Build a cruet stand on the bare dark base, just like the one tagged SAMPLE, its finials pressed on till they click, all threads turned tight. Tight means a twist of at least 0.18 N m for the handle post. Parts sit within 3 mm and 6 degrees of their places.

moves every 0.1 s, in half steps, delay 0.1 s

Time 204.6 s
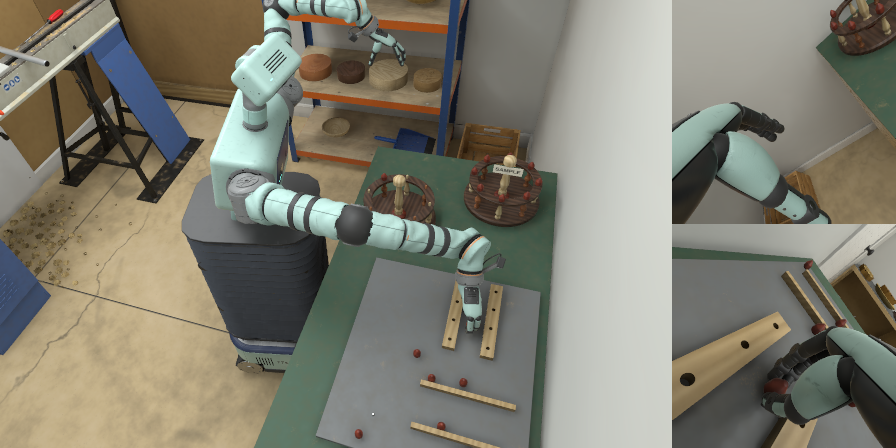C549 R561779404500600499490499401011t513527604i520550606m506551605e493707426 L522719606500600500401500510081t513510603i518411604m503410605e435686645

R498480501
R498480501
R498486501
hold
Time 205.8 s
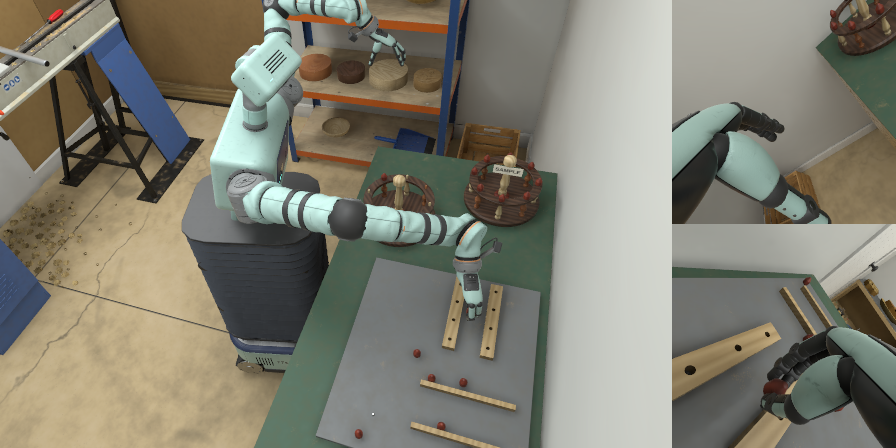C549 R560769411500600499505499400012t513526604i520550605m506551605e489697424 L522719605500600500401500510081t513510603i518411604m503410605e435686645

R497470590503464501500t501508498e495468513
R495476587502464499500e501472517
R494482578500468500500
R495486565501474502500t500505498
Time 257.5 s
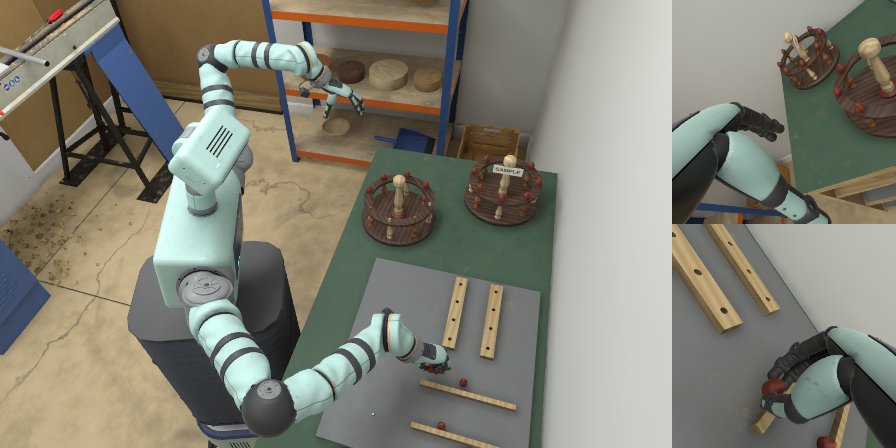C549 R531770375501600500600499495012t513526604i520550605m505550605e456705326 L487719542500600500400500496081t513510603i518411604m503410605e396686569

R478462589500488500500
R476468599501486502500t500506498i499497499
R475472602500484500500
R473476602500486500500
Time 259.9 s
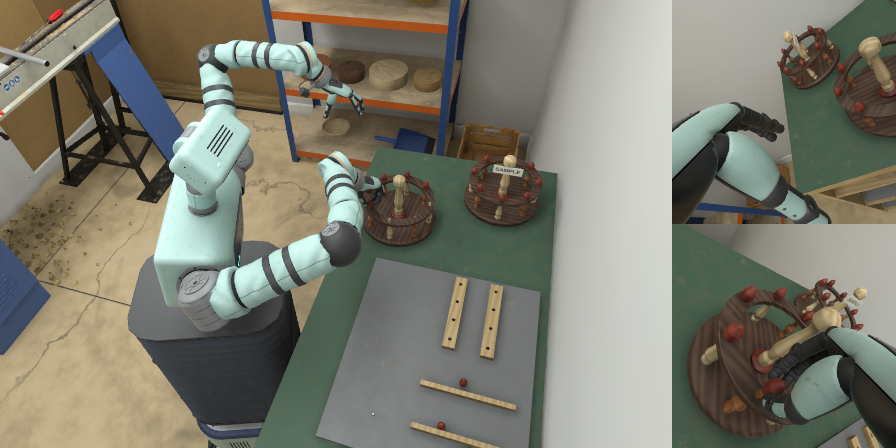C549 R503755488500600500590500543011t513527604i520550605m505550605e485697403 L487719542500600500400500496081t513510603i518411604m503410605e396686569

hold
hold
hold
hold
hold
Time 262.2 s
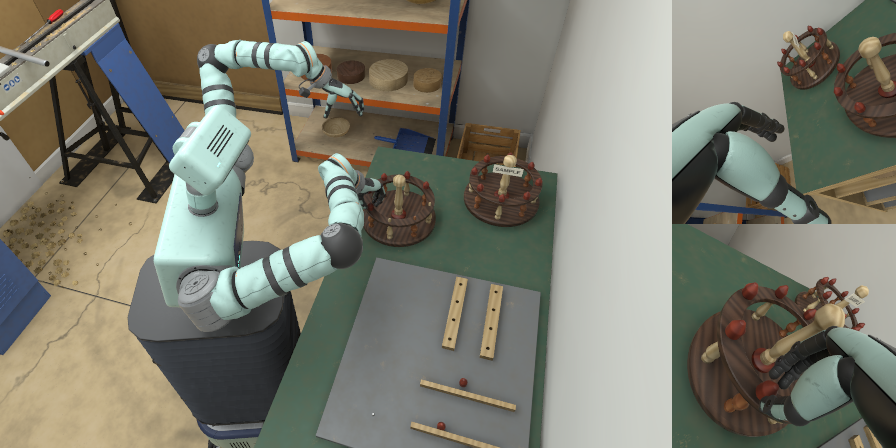C549 R503755487500600500590500543020t512522605i520555605m506555606e485697403 L487719542500600500400500496081t513510603i518411604m503410605e396686569

R483480482t500497500
R483486484
R489498488i500501500
R497508495
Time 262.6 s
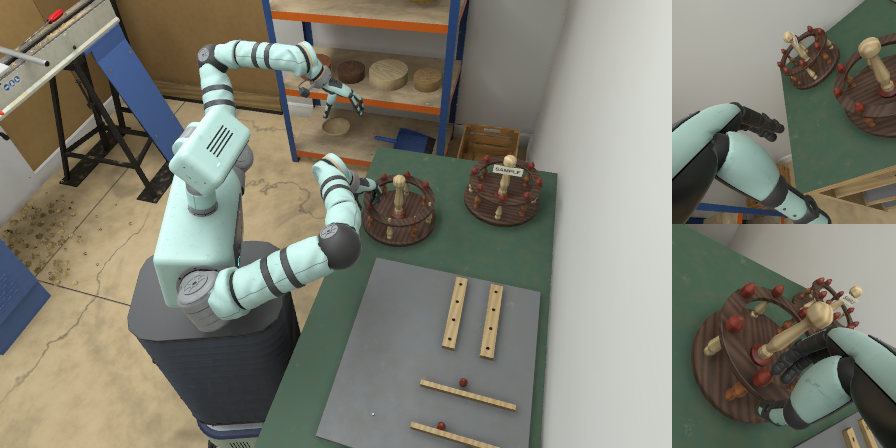C549 R500753484500600500590500543028t512519605i520559605m506560606e485694400 L487719542500600500400500496081t513510603i518411604m503410605e396686569

R498514499
R497518497
R497522497i500502501
R499524498
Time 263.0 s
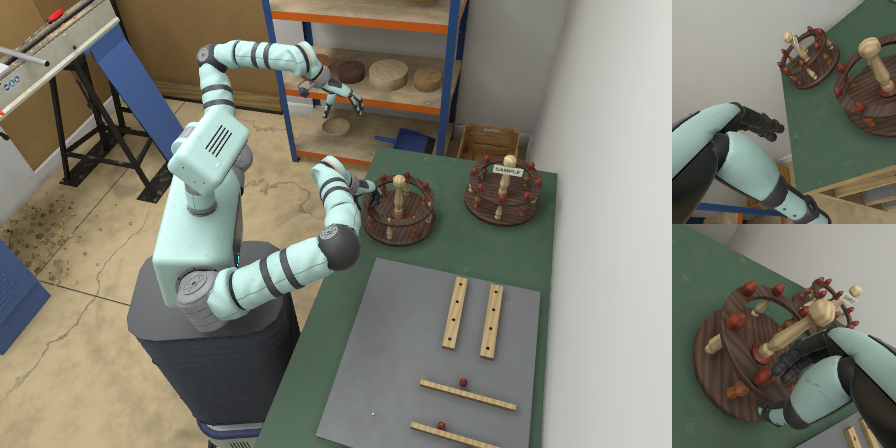C549 R500754484501600501590498543027t512519605i520557604m506560606e485695400 L487719542500600500400500496081t513510603i518411604m503410605e396686569

R499522498i500503502
R497516497i501504502
R497496497i501505503
R497480497i501506503
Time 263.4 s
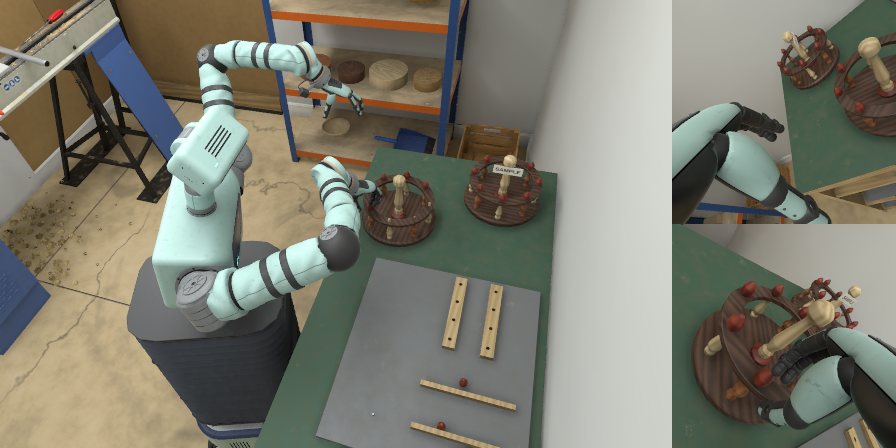C549 R500754484501600501590499543028t512519605i520559605m506560606e485695400 L487719542500600500400500496081t513510603i518411604m503410605e396686569

R498478499
Ri500499499
Ri500497499
hold
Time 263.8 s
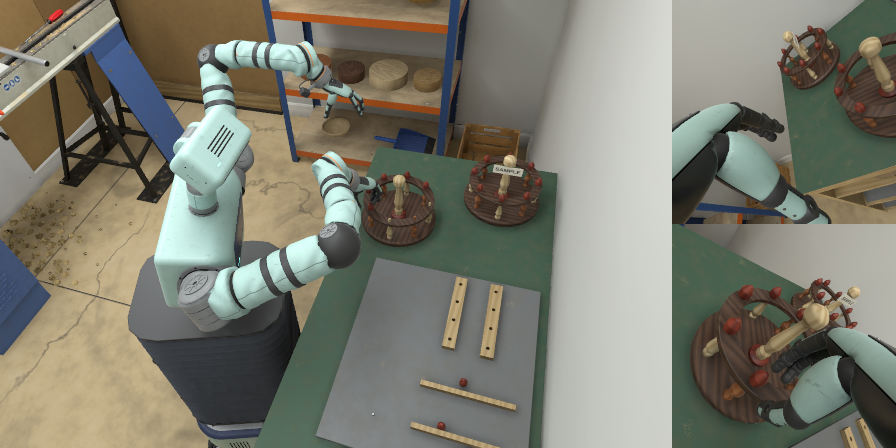C549 R500751484500600500590500543029t512519605i520561606m506560606e484693400 L487719542500600500400500496081t513510603i518411604m503410605e396686569

R499494496i500499499
R503482489500502500500
R507468478500504500500
R518470452500508500500
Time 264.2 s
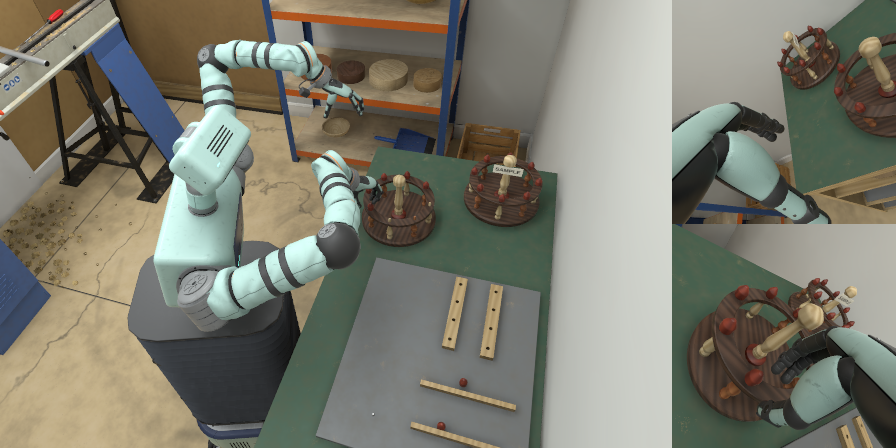C549 R501748482500600500591500542028t512519605i520559605m506560606e484691398 L487719542500600500400500496081t513510603i518411604m503410605e396686569

R528482425500510500500
R536494408500512500500
R539502403500514500500
R539508403500514500500
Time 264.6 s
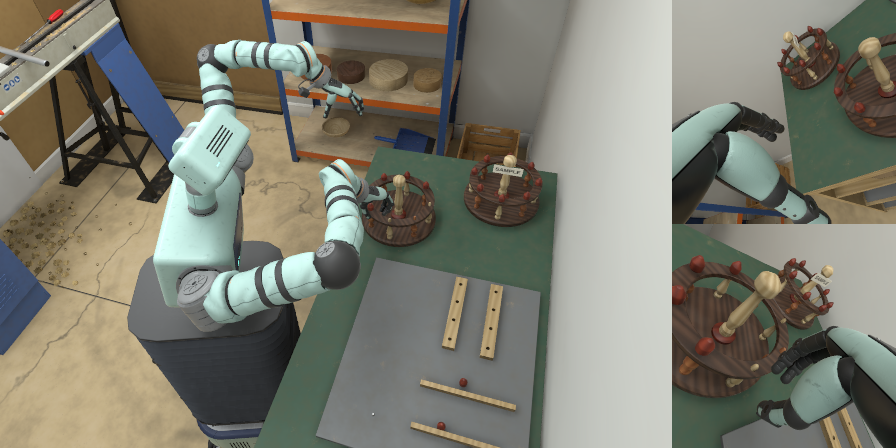C549 R509747464501600501594499533028t512519605i520560605m506560606e484690381 L487719542500600500400500496081t513510603i518411604m503410605e396686569

R539512405498512501500
R539512405498512501500
R537514404498514501500
R537516404500514500500
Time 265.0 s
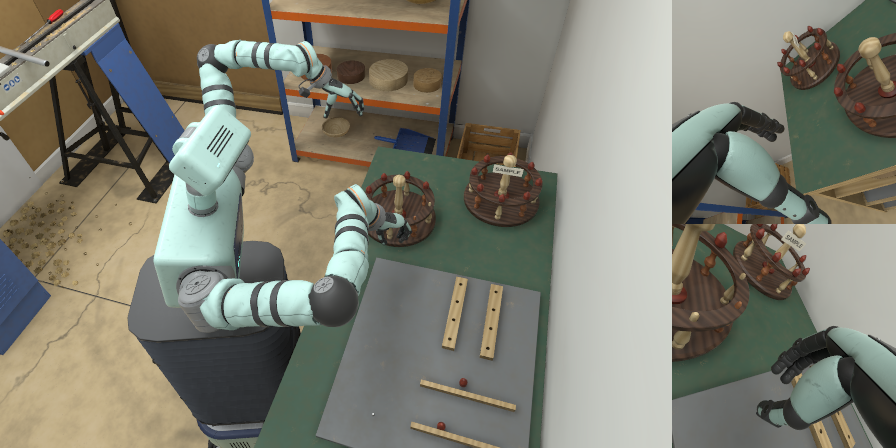C549 R518750443500600500597500524028t512519605i520560605m506560606e481694364 L487719542500600500400500496081t513510603i518411604m503410605e396686569

R539516403500514500500
R539514405498514501500
R539514405498514501500
R539516403499512498500e472516447
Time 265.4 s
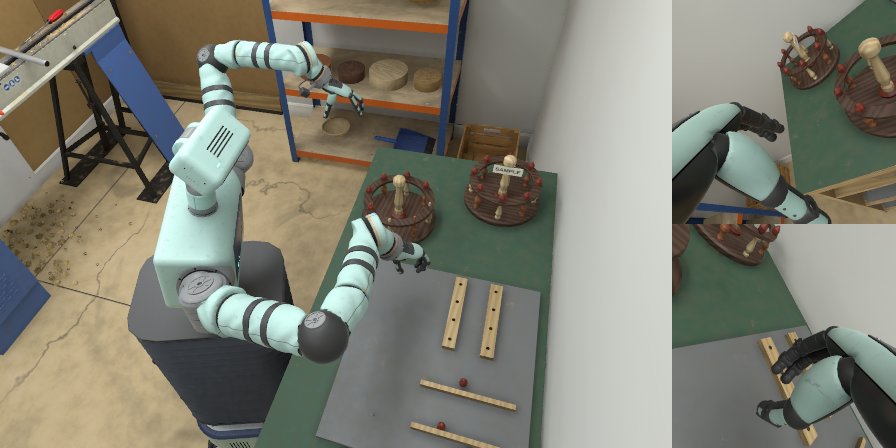C549 R527754422500600500599500514028t512519605i520560605m506560606e476698350 L487719542500600500400500496081t513510603i518411604m503410605e396686569

R537516406499512498500e471512452
R537514405500514500500
R539514405500514500500
R539516405498514501500
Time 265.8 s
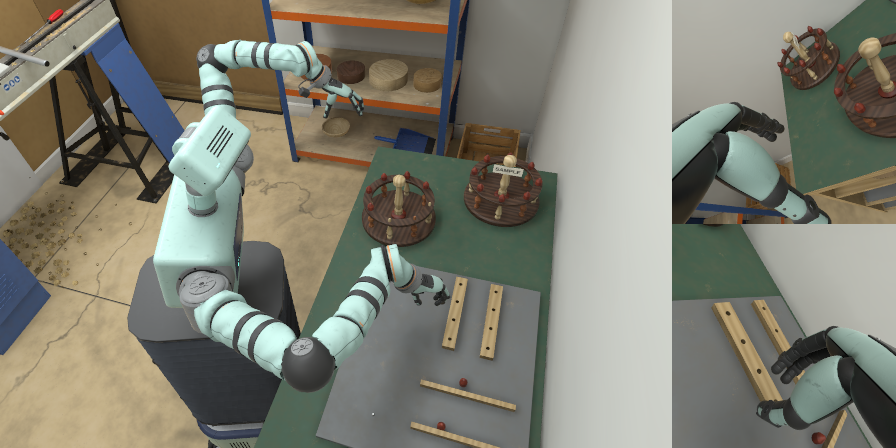C549 R536758402500600501600500504028t512519605i520560605m506560606e470701340 L487719542500600500400500496081t513510603i518411604m503410605e396686569

R537518406498514501500
R537520406499514498500
R538522407499512498500
R534528410499508498500
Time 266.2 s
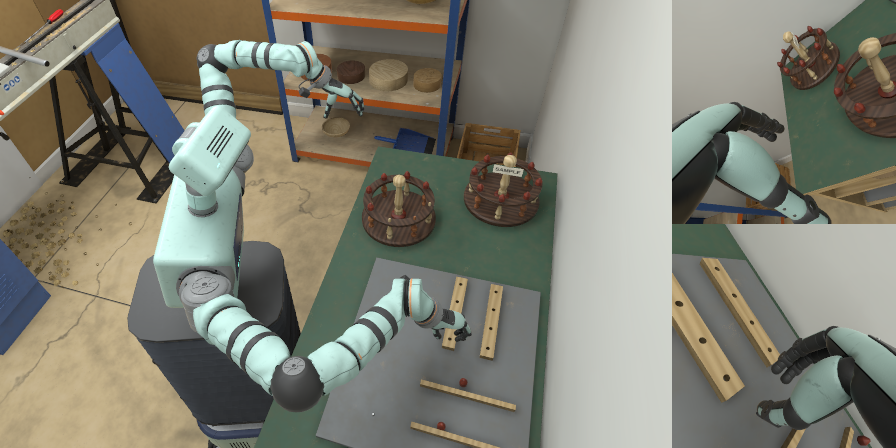C549 R544762384500600500600500495028t512519605i520560605m506560606e466704335 L487719542500600500400500496081t513510603i518411604m503410605e396686569

R532532417500506500500
R525536438
R515534461
R506520482
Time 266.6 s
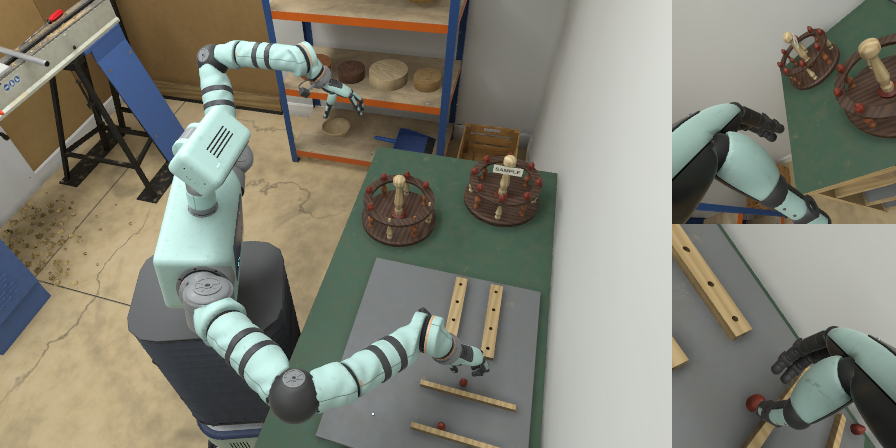C549 R551771367499600500600501492028t512519605i520560605m506560606e465710332 L487719542500600500400500496081t513510603i518411604m503410605e396686569

hold
R496496501499500498500
R496496501
hold
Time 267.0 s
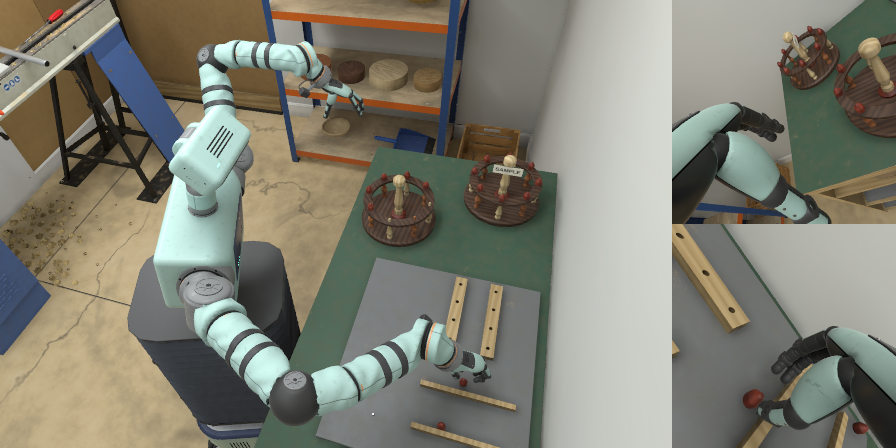C549 R551772367500600500600500492028t512519605i520560605m506560606e465711332 L487719542500600500400500496081t513510603i518411604m503410605e396686569

hold
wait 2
R499496502
hold
hold
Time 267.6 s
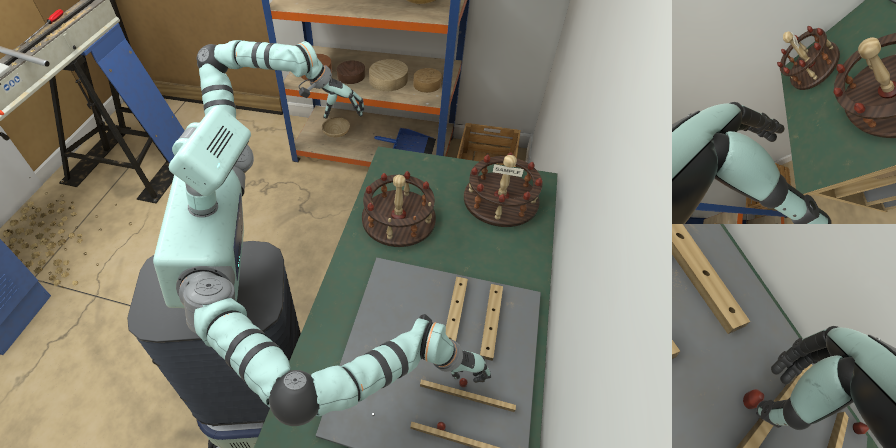C549 R551772367500600500600500492028t512519605i520560605m506560606e465711332 L487719542500600500400500496081t513510603i518411604m503410605e396686569

hold
R493512498
R491528498e502504501
R493534498e507510504
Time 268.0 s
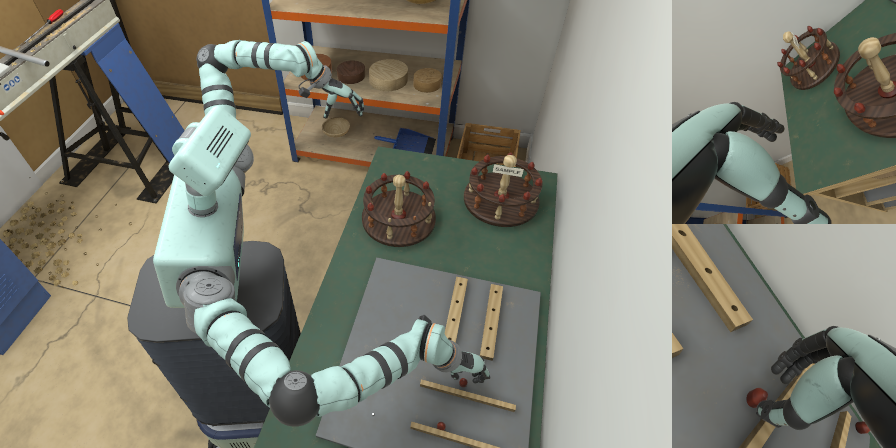C549 R551774367500600500600500492028t512519605i520560605m506560606e465711332 L487719542500600500400500496081t513510603i518411604m503410605e396686569

R498532499
R498518501
hold
hold
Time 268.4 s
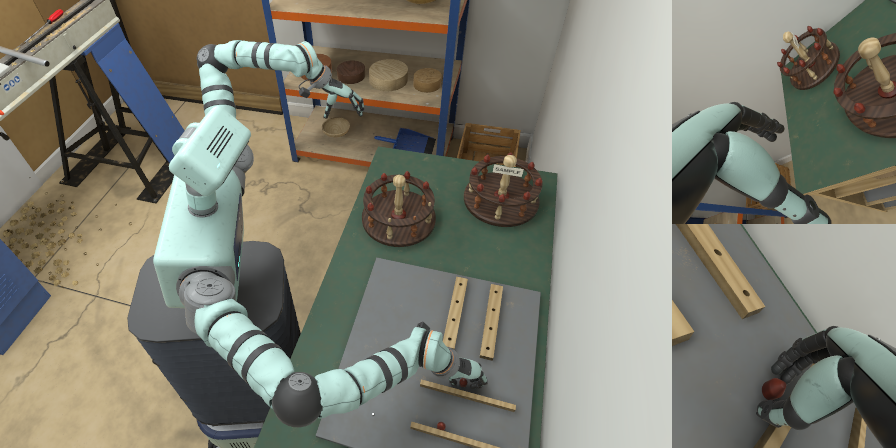C549 R551780367500600500600500492028t512519605i520560605m506560606e466713332 L487719542500600500400500496081t513510603i518411604m503410605e396686569

R498498499t500503500i500498500m500497500
Rt500505500i500496500m500494500
hold
Rt500505500i500496500m500494500
R498496501t500504500i500496500
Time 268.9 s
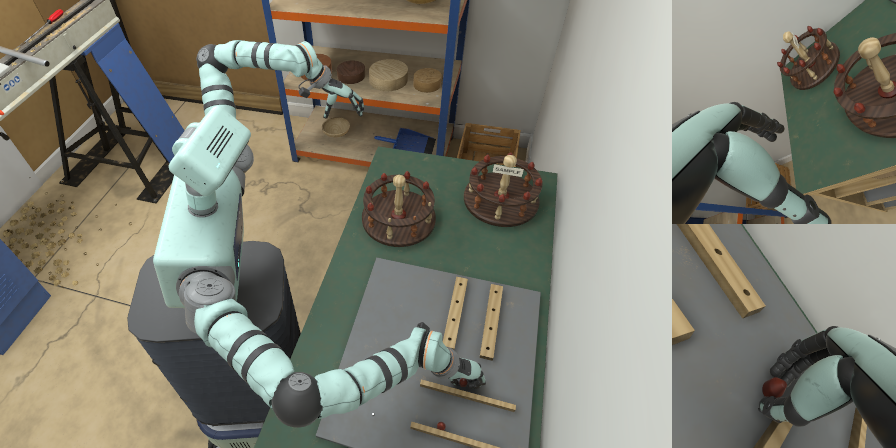C549 R551780366500600500600500492019t512523605i520556605m506554606e466713332 L487719542500600500400500496081t513510603i518411604m503410605e396686569

Rt500504500i500496500
Rt500502499i499499500m500498499
Rt501507498i499498499m500496498
Rt501508498i499497499m500495498
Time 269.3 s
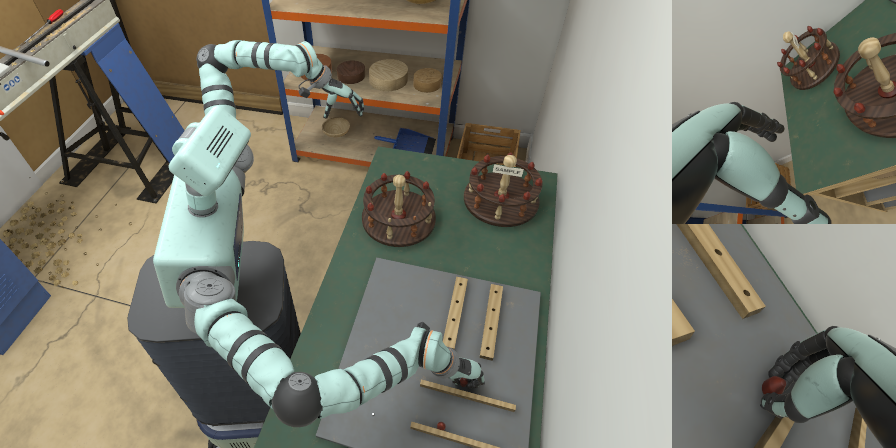C549 R551780367500600500600500492012t513527604i520553605m506551605e466713332 L487719542500600500400500496081t513510603i518411604m503410605e396686569

R498492499t500506499m500496499
R498488499
R498486501
R498482501t500506498
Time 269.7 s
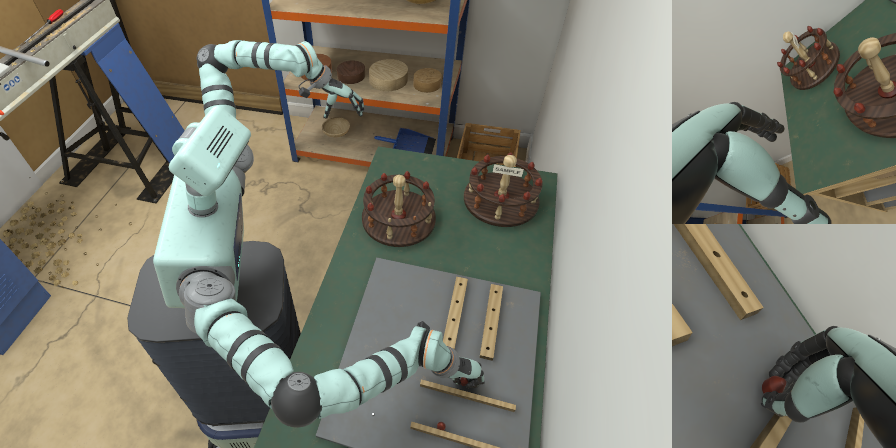C549 R551779366500600500600500492011t513528604i520553605m506550605e465713332 L487719542500600500400500496081t513510603i518411604m503410605e396686569

R498478501t500507498i500496499m499496499
R498478501
hold
R498494499
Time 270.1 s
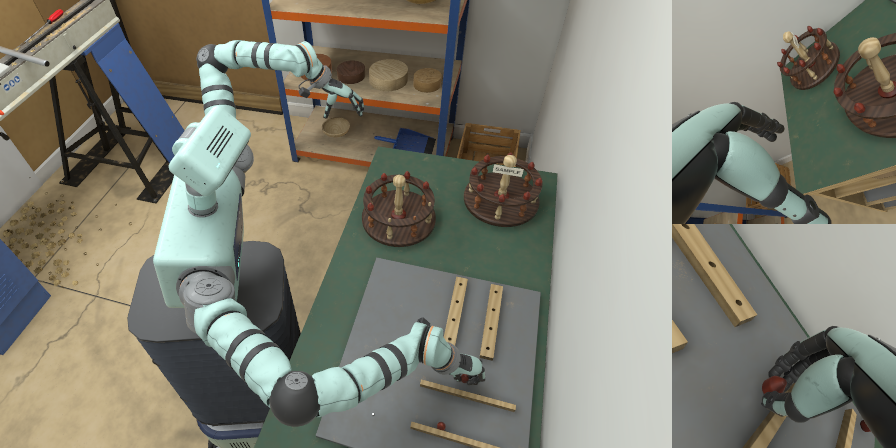C549 R551775367500600500600500492010t512528604i520552605m505550605e465711332 L487719542500600500400500496081t513510603i518411604m503410605e396686569

Rt500506498i499497499
Rt500505499m500497499
R499494502t500504499i499498500
R496482509
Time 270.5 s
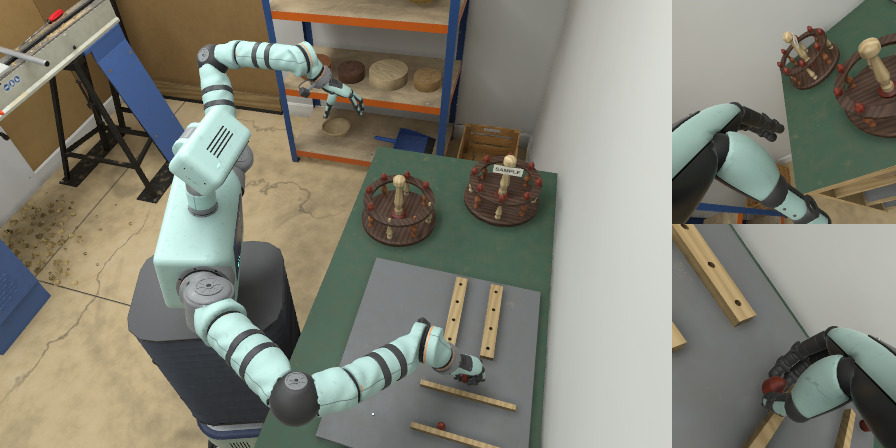C549 R551775367500600500600500492011t512527604i520552605m505549606e465711332 L487719542500600500400500496081t513510603i518411604m503410605e396686569

R495470522500498500500m500498499
R496462549500496500500t500503499i500499500
R495460576500494500500m500499499
R496462594500492500500t500502499
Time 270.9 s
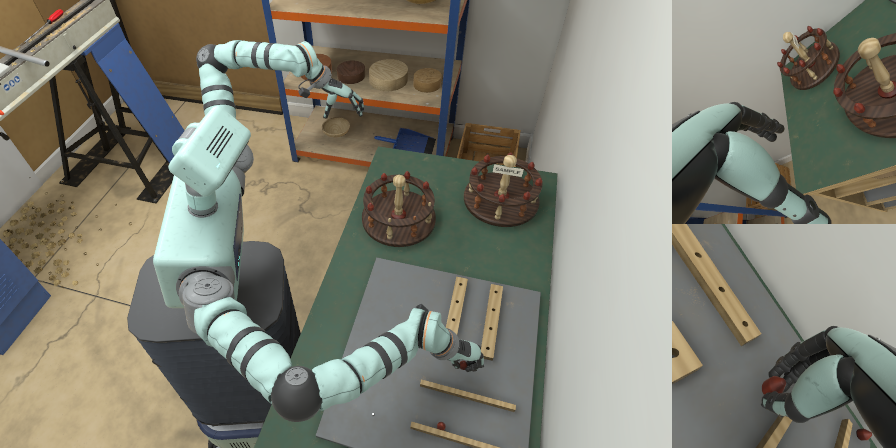C549 R550768377500600500600500494012t512527604i520553606m505550605e467709335 L487719542500600500400500496081t513510603i518411604m503410605e396686569

R496468602500492500500t500501500
R494472605500494500500t500502499e540484551
R492474605500494500500t500506499i500497499m500497499e539484556
R492476605500492500500t500507498e538488558
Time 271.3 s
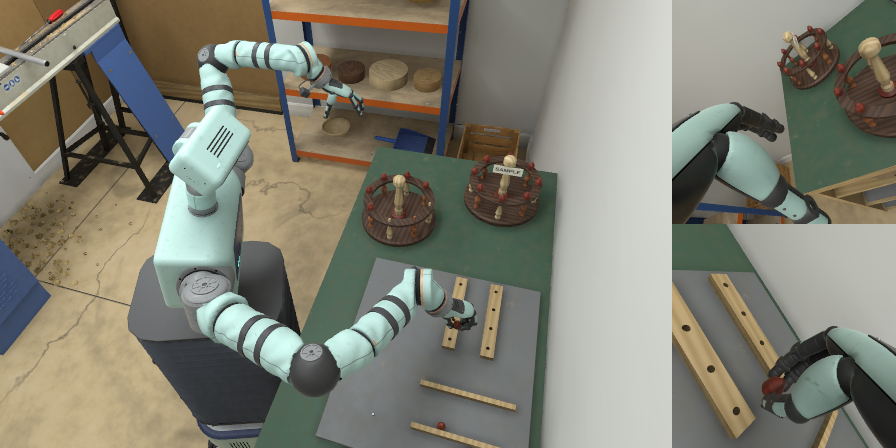C549 R549762400500600500600500500012t512527604i520553605m505550605e475705345 L487719542500600500400500496081t513510603i518411604m503410605e396686569

R492478605502492499500t500508498i500496499m500496499e538488565
R495480607502494499500t500506498i499497499m500497499e537492571
R495478607500494500500t501505499
R492480605500492500500t501504499i499498499m500498499
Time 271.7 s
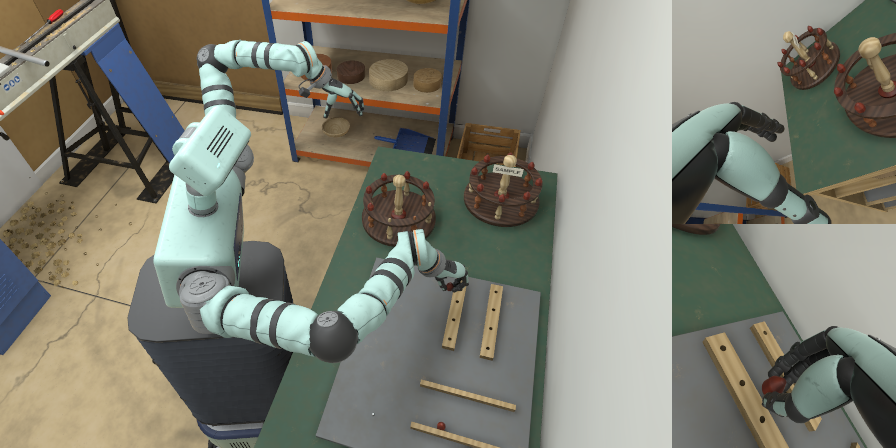C549 R548758423500600500600501505011t512528604i520552605m505549605e483703360 L487719542500600500400500496081t513510603i518411604m503410605e396686569

R492480605501492498500t500503499i500499499
R492480605501492498500
R494480605500492500500t500504499i500498500
R494480605502494499500t500507498i500497499m500497498
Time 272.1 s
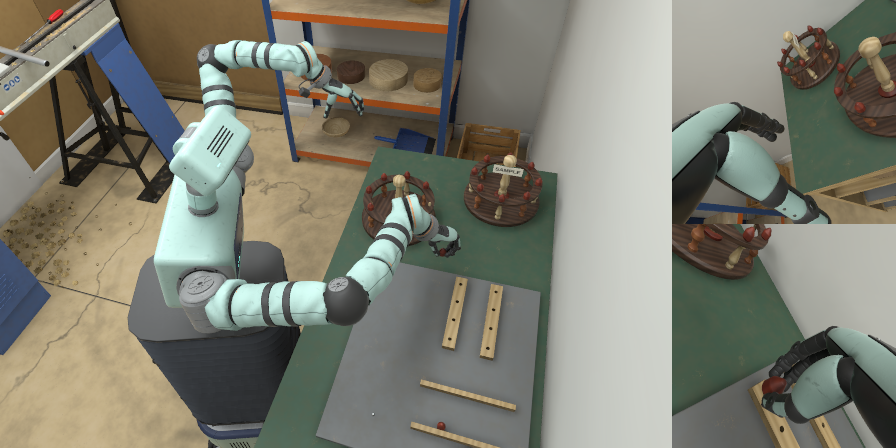C549 R547754447500600499599501511011t512527604i520553605m505549605e488702379 L487719542500600500400500496081t513510603i518411604m503410605e396686569

R492482605501494498500i499496499
R492482605501492498500
R494486603502492499500t501507498m500497499
R494492603501494498500
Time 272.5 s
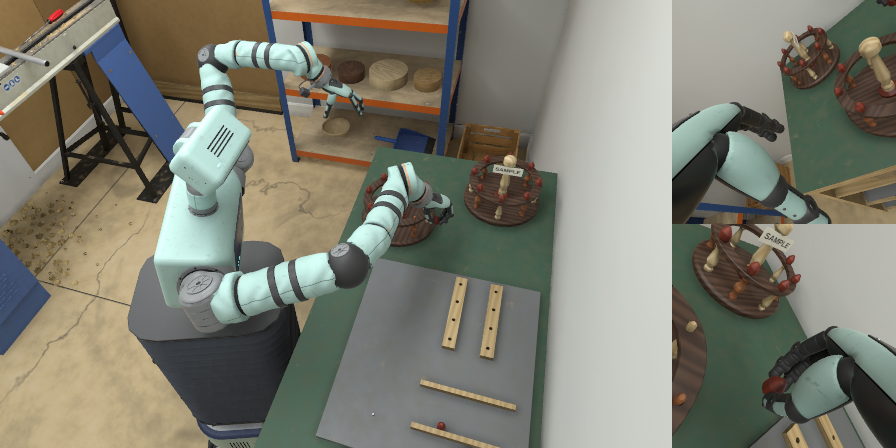C549 R546752468499600500599501515010t512528604i520552605m505549605e488703395 L487719542500600500400500496081t513510603i518411604m503410605e396686569

R494500597501496498500
R495512576
R496522549
R497516521
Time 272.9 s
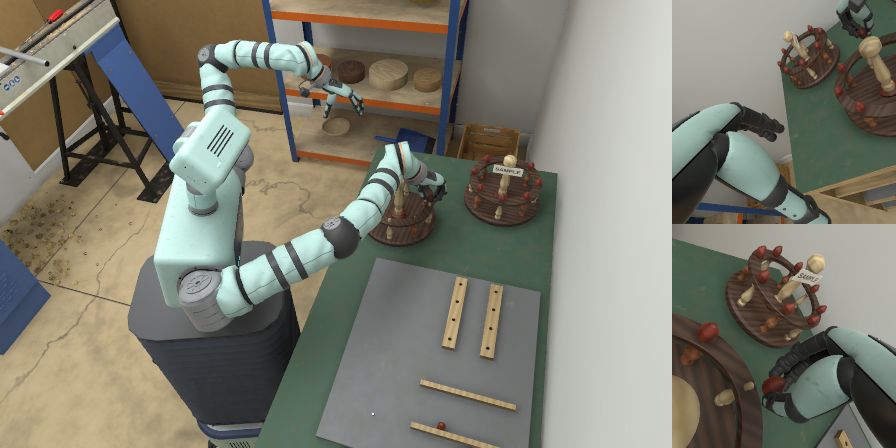C549 R545753488499600500598501518010t512528604i520552605m505549605e484708417 L487719543500600500400500496081t513510603i518411604m503410605e396686569

R499504502
hold
hold
hold
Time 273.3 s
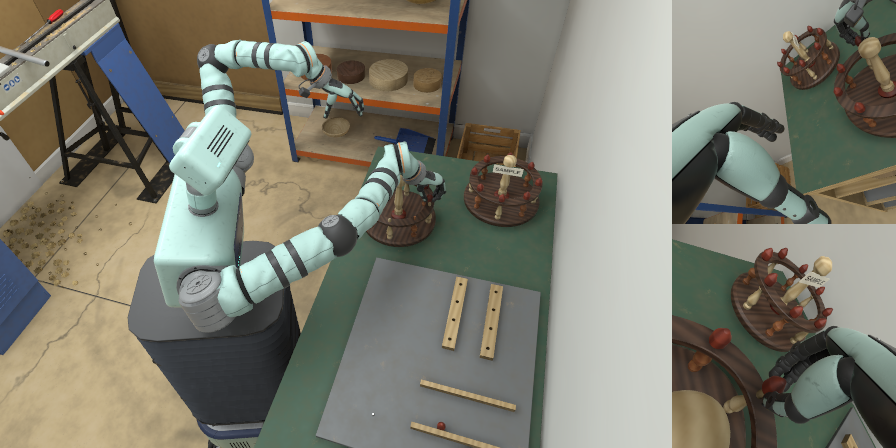C549 R545755489500600500598500518010t512528604i520552605m505549605e482710420 L487719542500600500400500496081t513510603i518411604m503410605e396686569

hold
hold
R497496495
hold
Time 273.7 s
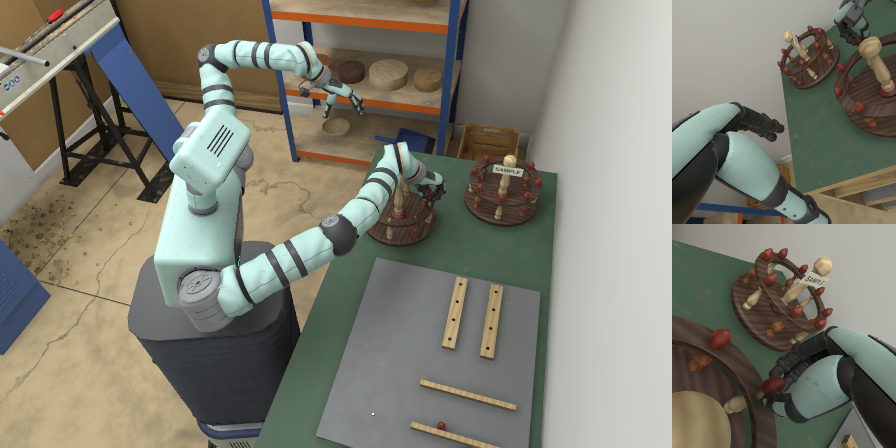C549 R545755489500600500598500518010t512528604i520552605m505549605e482710420 L487719542500600500400500496081t513510603i518411604m503410605e396686569

hold
R497498497
hold
R497500497
R497504497
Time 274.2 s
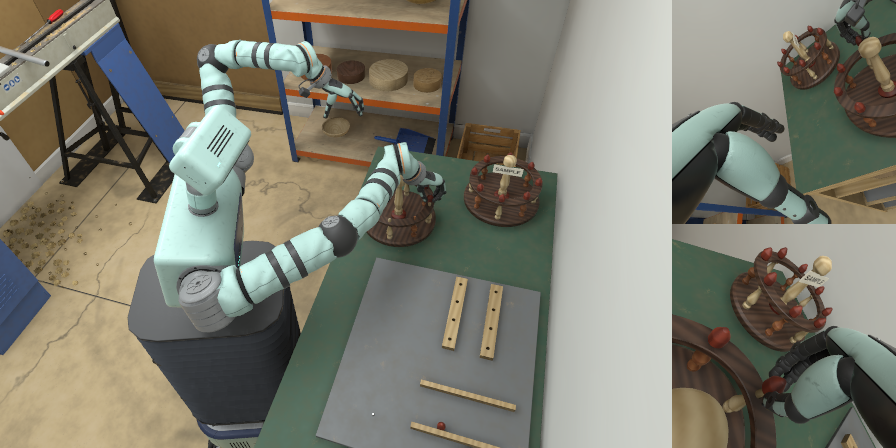C549 R545756489500600500598500518010t512528604i520552605m505549605e483710420 L487719542500600500400500496081t513510603i518411604m503410605e396686569

R499508496
R497508497
R497508497
R497508497e498500509
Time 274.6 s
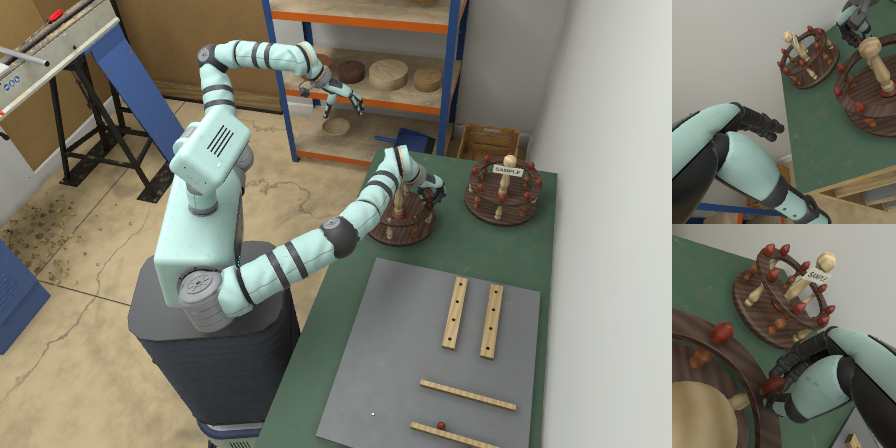C549 R545758489500600500598500518010t512528604i520552605m505549605e483711420 L487719542500600500400500496081t513510603i518411604m503410605e396686569

R497506497e498500509
R497502497
R497502497
hold
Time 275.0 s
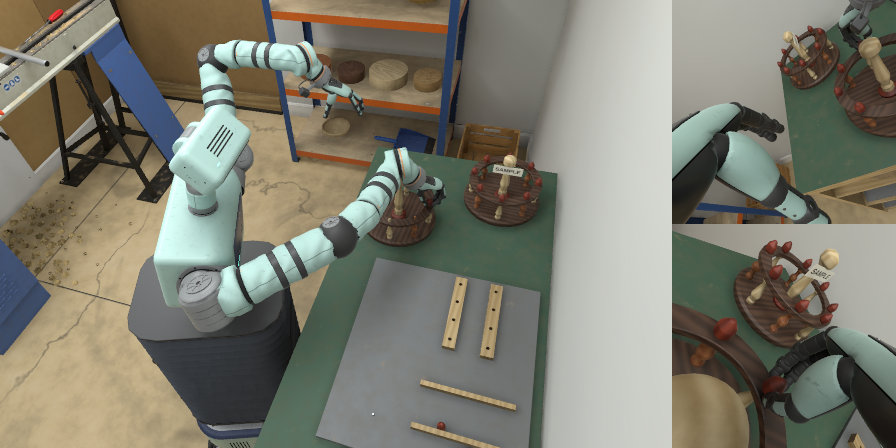C549 R545759489500600500598500518010t512528604i520552605m505549605e483711420 L487719542500600500400500496081t513510603i518411604m503410605e396686569

hold
R498498499498500501500t500505499i500497499m500498499
Rt500502500i500499500m500499500
R497496497500500500500t500499500i500501500m500501500
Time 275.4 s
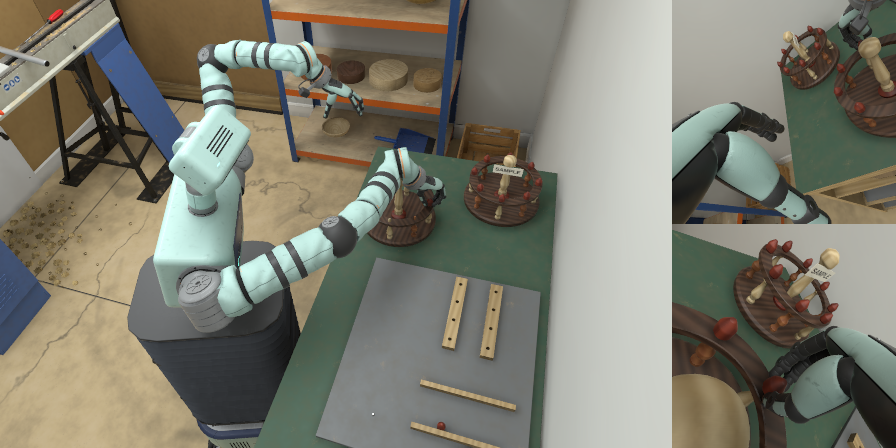C549 R545759489500600499598500518011t512527604i520552605m505549605e482711421 L487719542500600500400500496081t513510603i518411604m503410605e396686569

R497492497t500499500i500502500m500502500
R497484497t500498500i500502500m500502500
R495476497t500498500i500503500m500503500
R488474493t500495500i500506500m500507500
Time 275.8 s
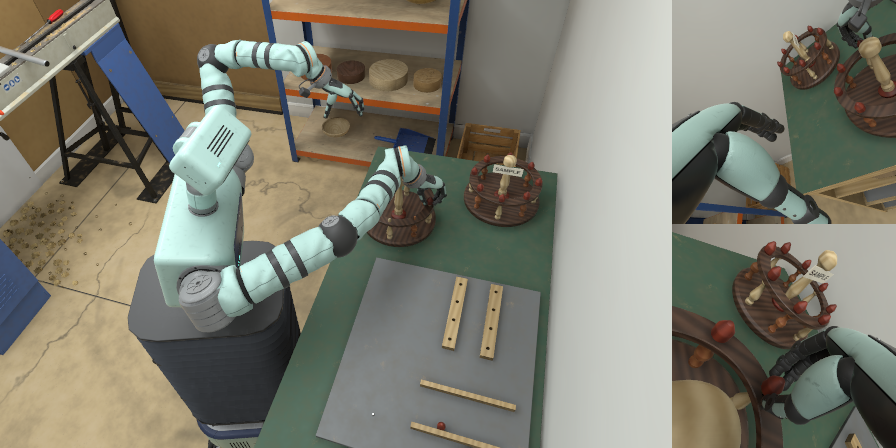C549 R545757489500600500598500518015t512525604i520555605m505552605e482710420 L487719542500600500400500496081t513510603i518411604m503410605e396686569

R480478489t501494500i500505500m500508500
R478480487
R480482489
R487494491
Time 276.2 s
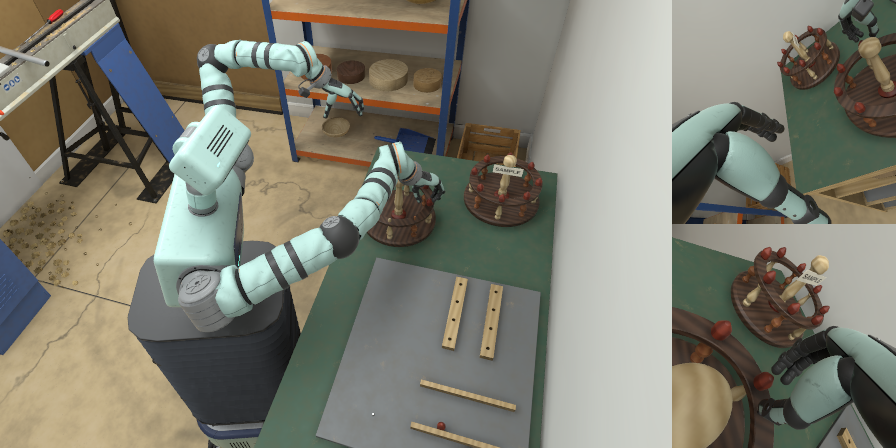C549 R541753487500600500598500518027t513520604i520559605m505559605e484706415 L487719542500600500400500496081t513510603i518411604m503410605e396686569

R493508496
R498514499
R498518499
R497524497
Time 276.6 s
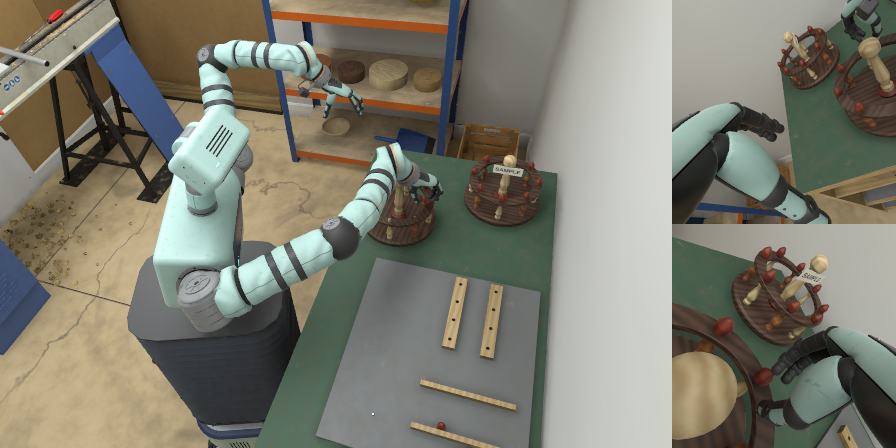C549 R541754487501600500598499517027t513520604i520558604m505559605e484706415 L487719542500600500400500496081t513510603i518411604m503410605e396686569

R499524498i500502502
R499522498i500502502
R499516498i501503502
R499498498i501504502
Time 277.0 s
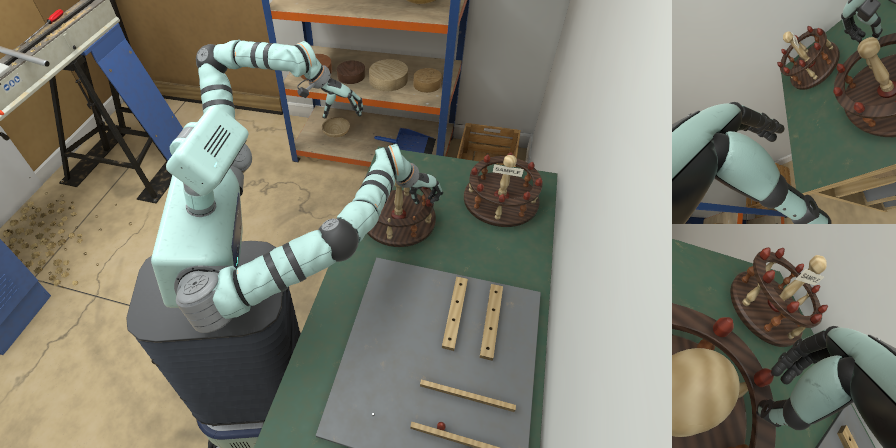C549 R541754487502600501598498517027t513519604i520557604m505560605e484706415 L487719542500600500400500496081t513510603i518411604m503410605e396686569

R498480499i501504502
R498478499i500503502
Ri499500500
Ri499498499
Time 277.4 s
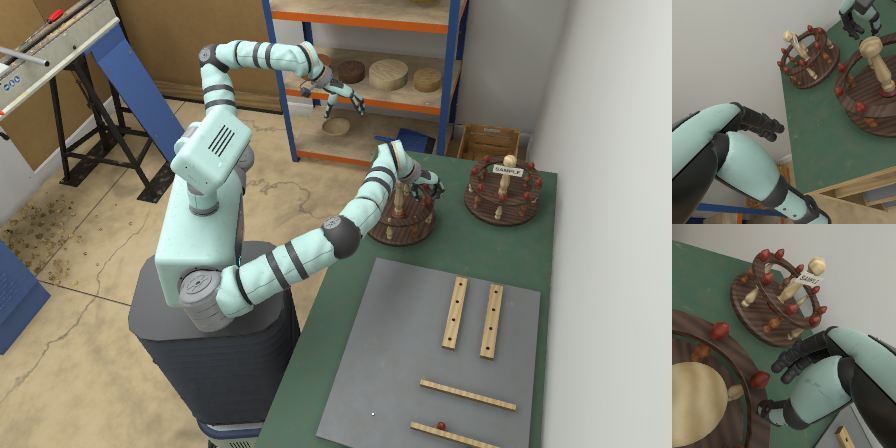C549 R541752487500600500598500518029t513519604i520562607m505560605e484705415 L488719542500600500400500496081t513510603i518411604m503410605e396686569

Ri500498499
R497496497
R499490496
R499480496
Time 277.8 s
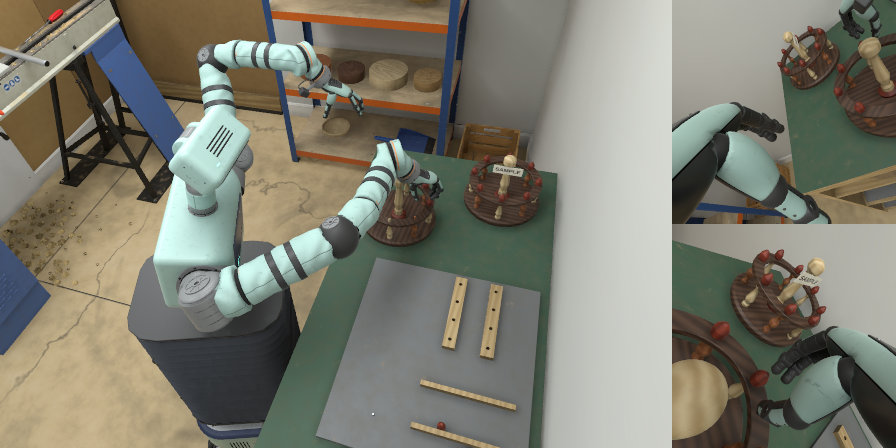C549 R541751487500600500598500518028t513519604i520560606m505560605e484705415 L487719542500600500400500496081t513510603i518411604m503410605e396686569

R497474497
R495474497
R496482499
hold
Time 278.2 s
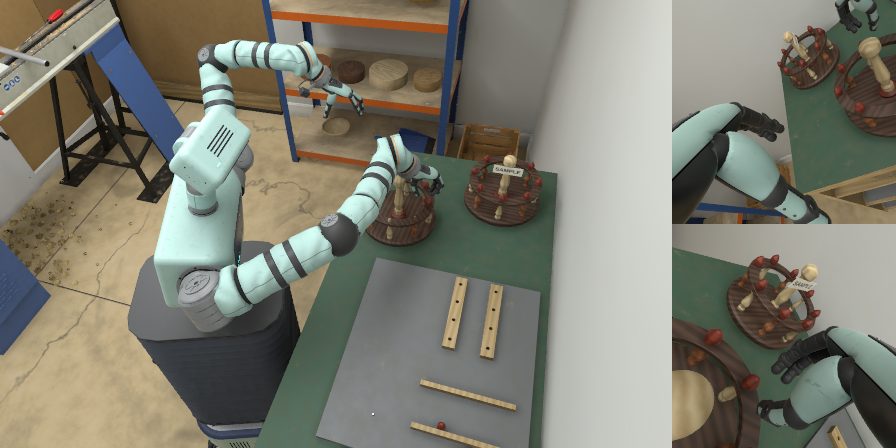C549 R541746487500600500598500518028t513519604i520560606m505560605e483703415 L487719542500600500400500496081t513510603i518411604m503410605e396686569

hold
R499498496
hold
hold
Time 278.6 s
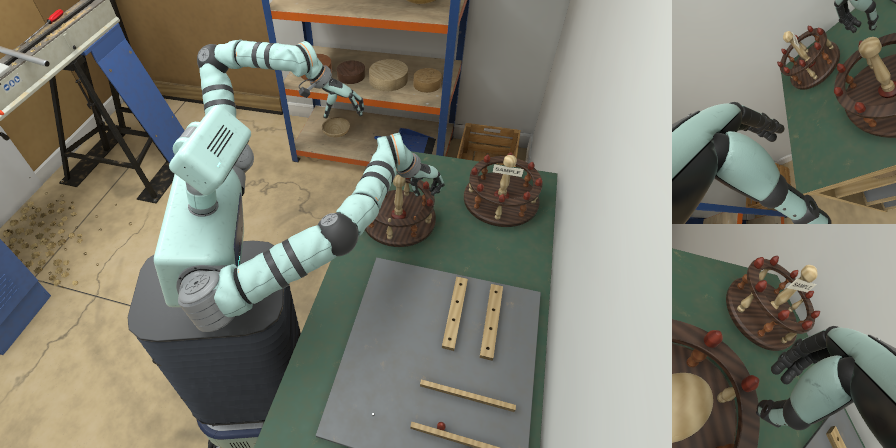C549 R541747487500600500598500518028t513519604i520560606m505560605e483703415 L487719542500600500400500496081t513510603i518411604m503410605e396686569

hold
B500499500
B500497500
B499496500
B499495500
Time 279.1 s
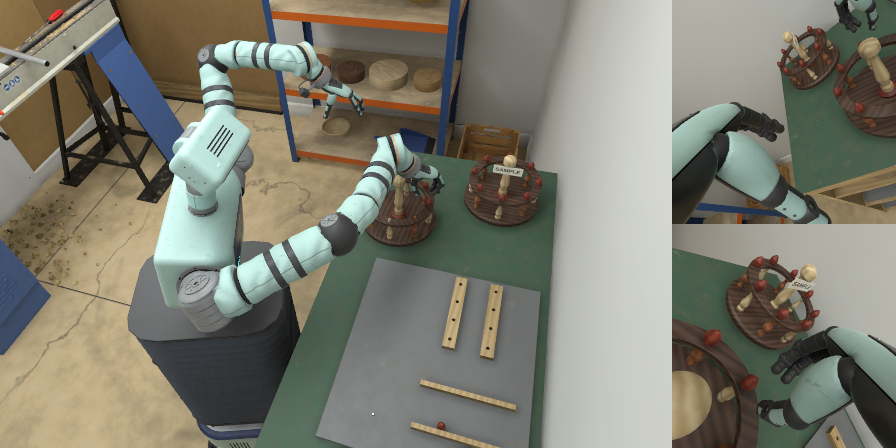C549 R541747486500600500598500518028t513519604i520560606m505560605e483703415 L487719542500600500400500496081t513510603i518411604m503410605e396686569

B499494499
B499493499
B499492500
B499492500
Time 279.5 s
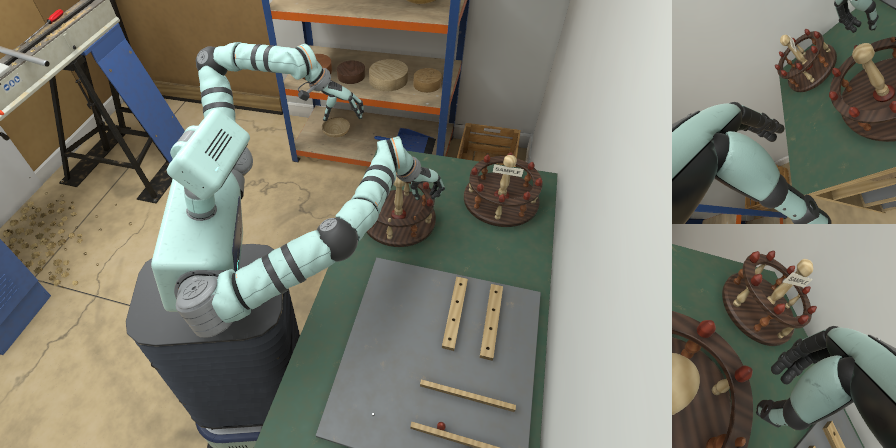C549 R540747483500600500598500517028t513519604i520560606m505560605e483703411 L487719538500600500400500496081t513510603i518411604m503410605e396686565

B499491499
B499490499
B498490500
B498490500
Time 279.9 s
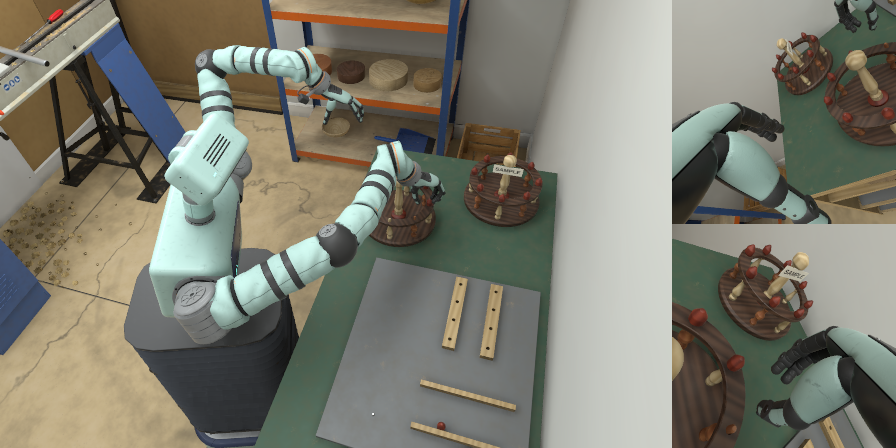C549 R540747478500600500598500517028t513519604i520560606m505560605e482703407 L487719534500600500400500496081t513510603i518411604m503410605e395686561

B499489499
B499489499
B498490499
B498491499
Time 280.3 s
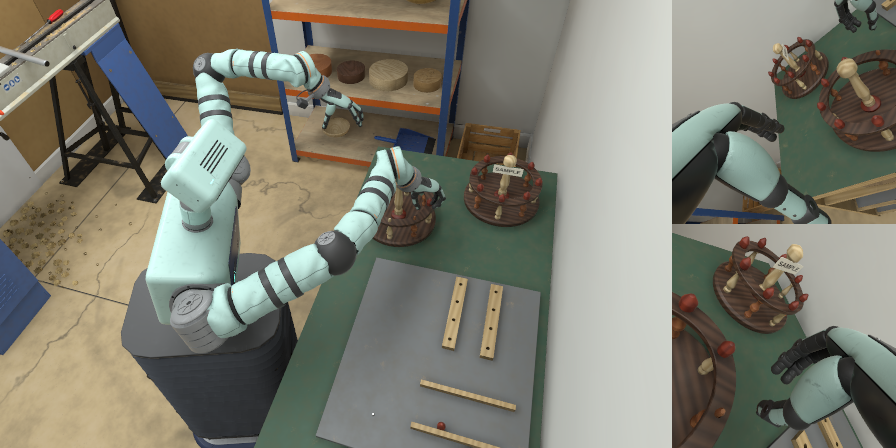C549 R540747473500600500599500517028t513519604i520560606m505560605e482703402 L487719529500600500400500496081t513510603i518411604m503410605e395686556

B499492500
B499492500
B499492500
B499494499
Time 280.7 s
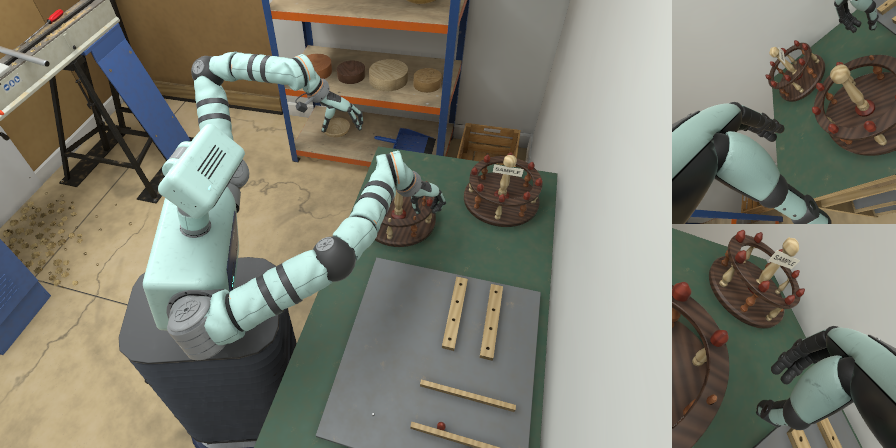C549 R539747470500600500599500517028t513519604i520560606m505560605e481703398 L486719525500600500400500496081t513510603i518411604m503410605e395686553

B499495499
B500496500
B500497500
hold
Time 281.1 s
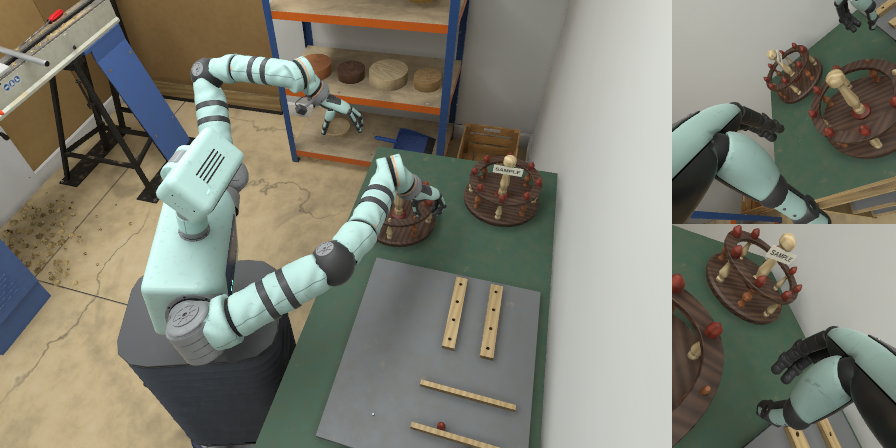C549 R539747467500600500599500517028t513519604i520560606m505560605e481703397 L486719523500600500400500497081t513510603i518411604m503410605e395686551

hold
hold
hold
hold
